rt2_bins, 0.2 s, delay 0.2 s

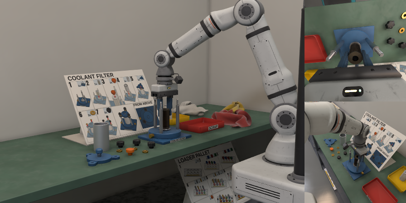R 501 184 105, 0 0 -100, 0 100 0, 39. Camera -603 1277 401, 72 -67 -16, -68 -73 -1

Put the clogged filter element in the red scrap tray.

0 128 128 153 128 128 127 177
